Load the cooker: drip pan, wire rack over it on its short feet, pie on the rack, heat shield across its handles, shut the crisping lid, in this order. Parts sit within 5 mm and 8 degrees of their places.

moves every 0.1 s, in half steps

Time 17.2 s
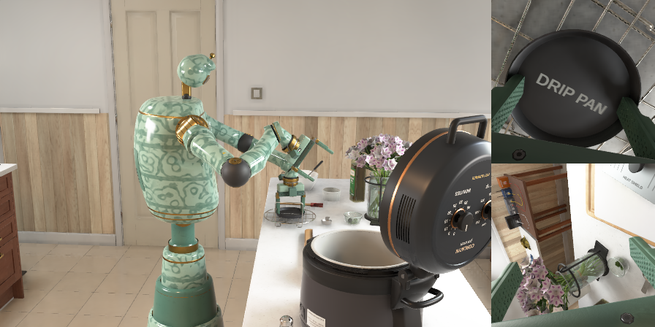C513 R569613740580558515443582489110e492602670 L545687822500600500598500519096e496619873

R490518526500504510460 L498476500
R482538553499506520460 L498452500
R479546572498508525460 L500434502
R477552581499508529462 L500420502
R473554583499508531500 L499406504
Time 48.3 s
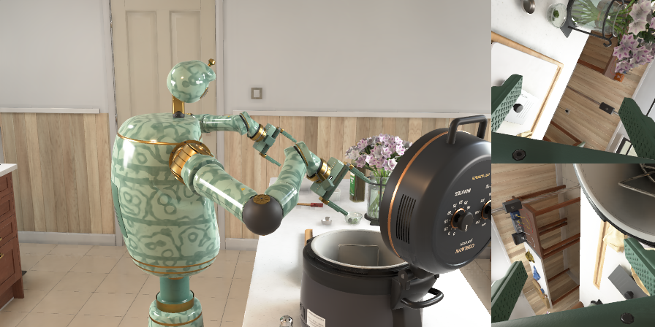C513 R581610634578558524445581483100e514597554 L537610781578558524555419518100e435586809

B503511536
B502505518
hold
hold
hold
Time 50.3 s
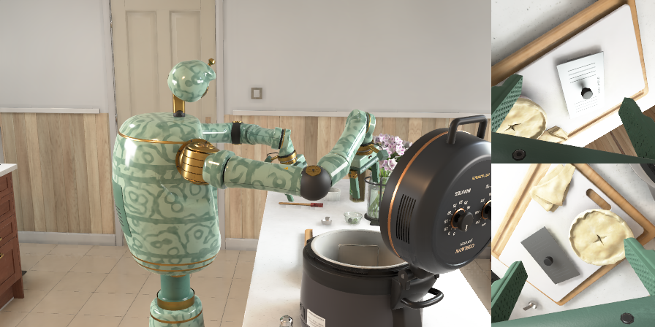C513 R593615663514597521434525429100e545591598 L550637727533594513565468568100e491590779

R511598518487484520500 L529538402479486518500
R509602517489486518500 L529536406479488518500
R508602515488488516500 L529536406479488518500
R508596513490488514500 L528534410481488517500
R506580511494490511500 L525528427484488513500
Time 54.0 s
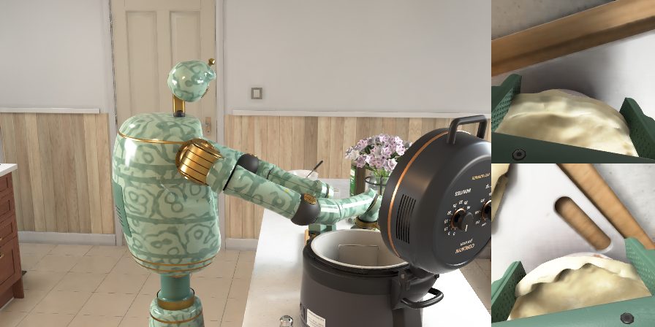C513 R593679672492599506442500419102e541617623 L566681691508600494557501582102e501611730

R482452517 L511448492
R481440517 L509432492
R479430520 L508422497497498496500
R478428524505496503500 L509418503497500496500
R473428533505502503500 L506420515497506496500
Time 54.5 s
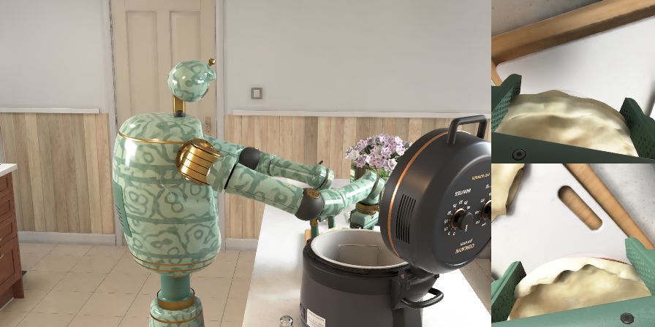C513 R593666672492599506442500419103e544611620 L566668691508600494557500582102e503606737

R468428540505510503500 L504420528497512496500
R465430546505512503500 L501424534497516496500
R466432550505512503500 L502426536498516498500
R464434550505512503500 L500430536496516499500
R464434552507514503500 L500430536496516499500
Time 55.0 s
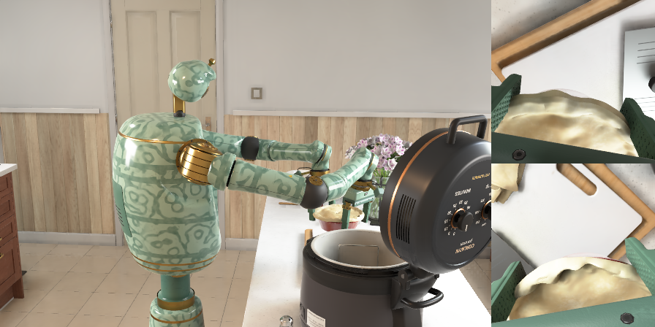C513 R588647680492599506429499429103e546603621 L565648703507599493569500572102e503598750

R462434555506514501500 L498432539498518498500
R460434555506514501500 L496432539498518498500
R459436557506516501500 L496434541496520499500
R459436559506518501500 L496436541496520499500
R459440561506518501500 L495440541496520499500
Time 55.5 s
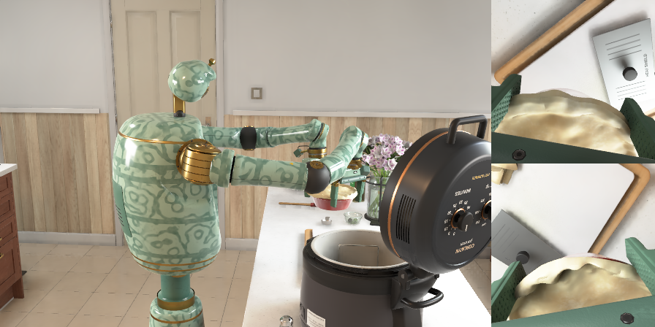C513 R581631690494600508417499444103e548593625 L564632717506599492582500558102e501591761

R459444561506518501500 L495446541496520499500
R459448561506518501500 L494448539496522501500
R459452559506518501500 L494454537496522501500
R462458555506516499500 L495460531496520501500
R466464550506514499500 L496466525496518501500
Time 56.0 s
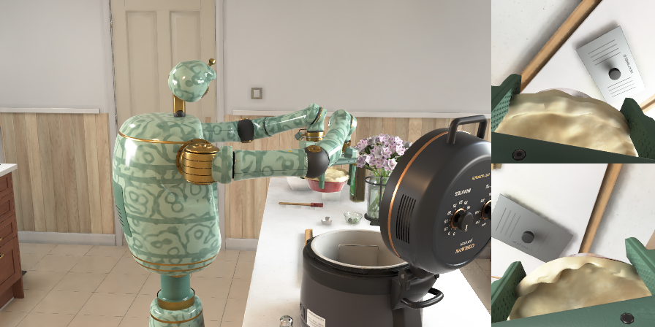C513 R574620702495600509408499461103e548584633 L562621732505599490591500540102e497585769

R475476534 L497478507
R483486521 L498488490496504501500
L499492482
R488490514
hold
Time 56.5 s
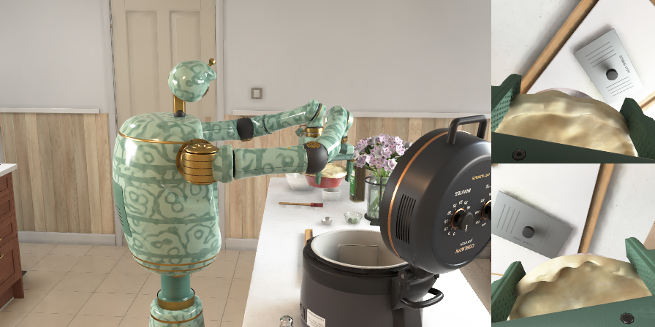C513 R573618704495599509406499465103e547582635 L562619735504599490593500537102e497584770

R486490516506498499500
B497495501
B492486501
B487478500
B482471500
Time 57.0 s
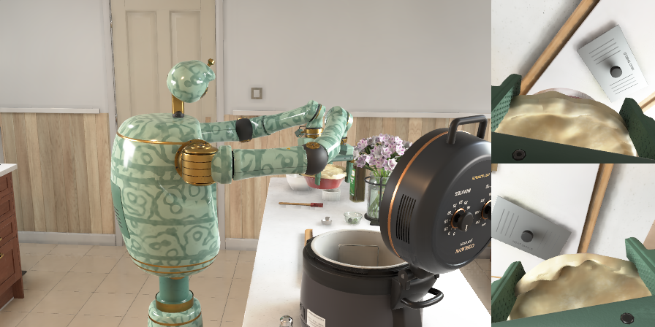C513 R572618699495599509406499465103e546582629 L561619730504599490593500536102e495584764

B479467500
B479466500
B480467500
B484472500
B487479500
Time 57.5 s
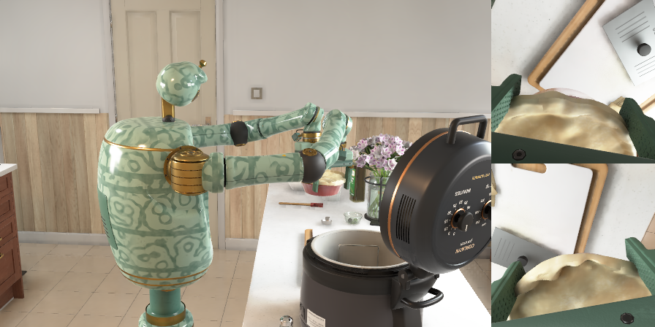C513 R568618678496599510406499465103e543582609 L557619709505599490593499537102e492584744

B493489500
B497494496
B499492485
B498486470
B497479456
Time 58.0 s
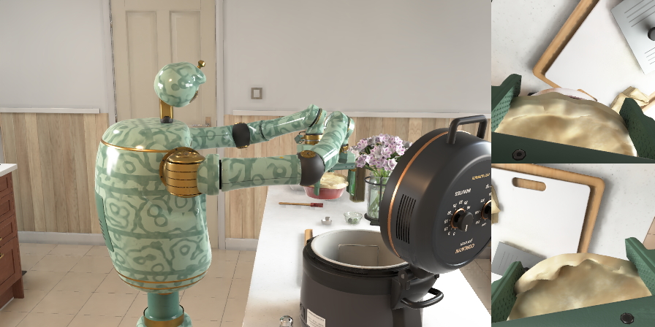C513 R569618668496600509405499470103e541582598 L560619699504599490595500532102e496584735

B495473444
B494469436
B494467431
B494467431
B494469435
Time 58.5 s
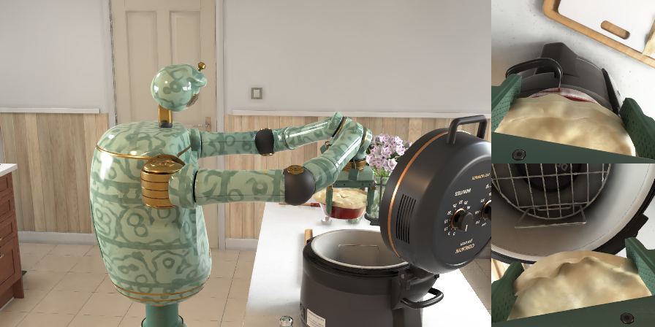C513 R573618617498599510400499493103e529582557 L571619650501599490600499509102e518584701

B495473444
B496478456
B498485469
B499493485
hold
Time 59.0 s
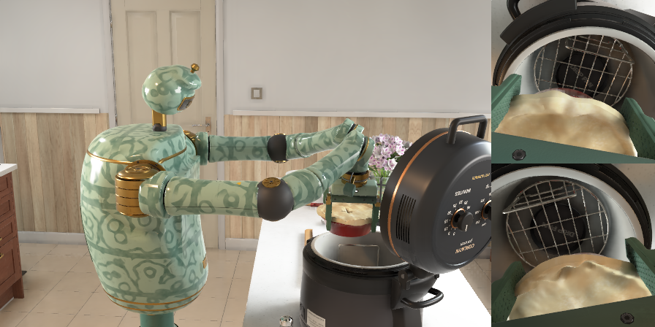C513 R569618586500599511400499507103e516582534 L572619619500599490600499494102e527584678

hold
hold
hold
hold
hold
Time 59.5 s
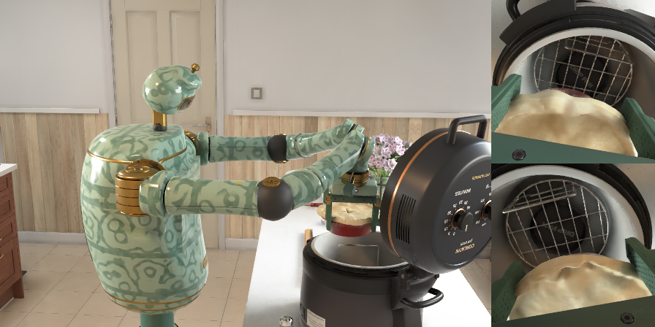C513 R569618587500599511400499508103e516582534 L572619619500599490600499494102e527584678

hold
R518502509 L516502475
R538516500 L539516463496502503500
R540532498504500497500 L540534461496502503500
R531544505 L531546467496502503500
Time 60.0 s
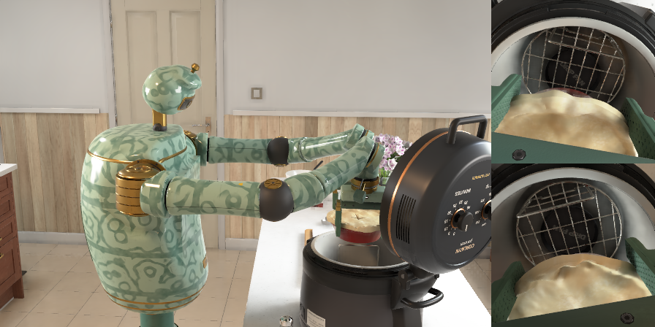C513 R576623584500599511400499509103e517584538 L579624616499599489600500493102e527586669

R514556514 L512558476
R499564520 L497566482496500501500
R493568521 L491570483
R495566519 L491568483
R495560519 L493560481
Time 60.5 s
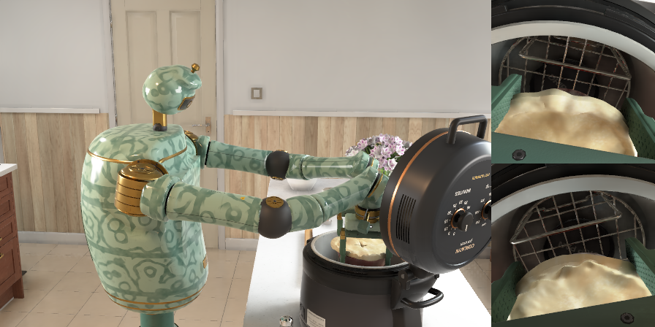C513 R578642583500599510400499509103e517596539 L582643616500599490600500492102e526596667

R495552519 L493552483
R495544521 L491542483
R495536521 L491536483
R495524519 L493524483
R495514519 L493516483
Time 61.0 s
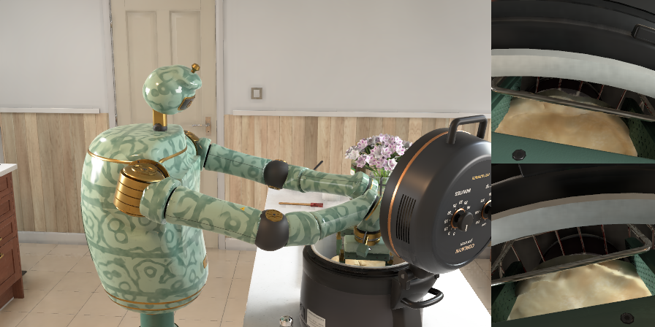C513 R578655583500599510400499509103e515603541 L582656616500599490600500492102e524603666

R497510519 L495510481
R499508518 L497508482
R497502519 L495502483
R499502516504496499508 L495500483496500501508
R499502508 L498498490
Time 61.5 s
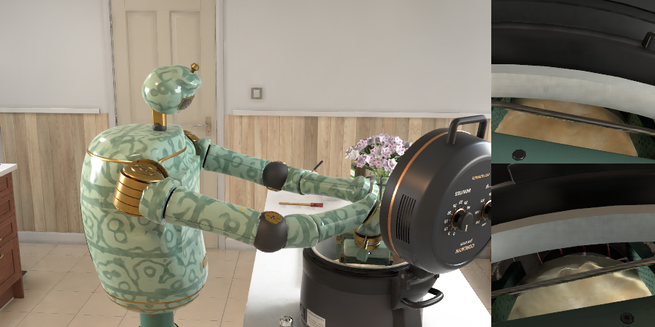C513 R579657584500599511400499509110e515603542 L582659615499599489600501492103e524603664

R499500494 L500498502
R498498490502498498500 L503496508
hold
hold
hold
hold
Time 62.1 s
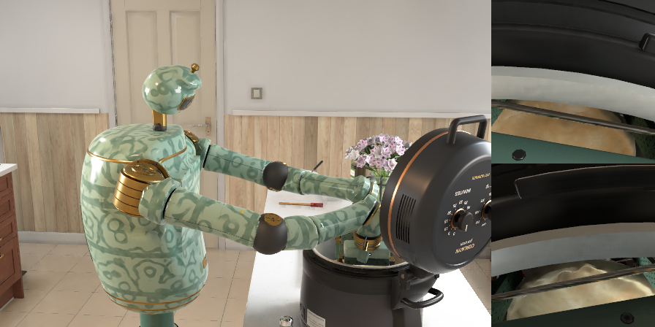C513 R579658583501599512400500508110e515604540 L582659616499599488600500492110e524604665

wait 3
R498498498 L498498500
L498498498
R498500498
hold
hold
